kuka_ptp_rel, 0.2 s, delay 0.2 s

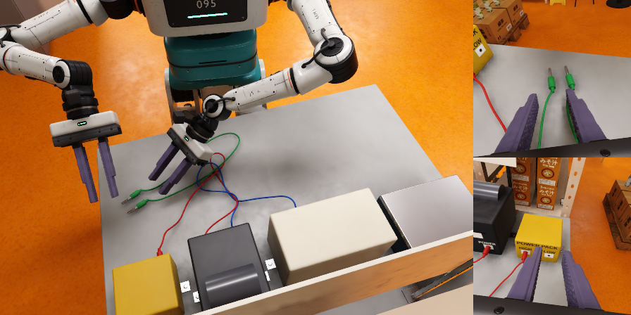R joints 68 68 -63 125 -133 62 52, 571 -256 1008, 81 14 -57, 17 -99 0, 32. L joints 89 10 -115 103 24 -34 -102, 462 -175 850, 42 -68 -60, -85 -53 0, 44. Torso joints 319. Base. Camera 945 11 1650, -56 3 -83, 10 99 -3

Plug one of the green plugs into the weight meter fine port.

R: PTP_REL {A1 0.04, A2 -0.05, A3 0.00, A4 0.03, A5 -0.02, A6 0.09, A7 0.03}
L: PTP_REL {A1 -0.48, A2 -4.65, A3 -0.20, A4 -6.66, A5 2.22, A6 1.68, A7 -0.47}
L: GRIP(30.7)
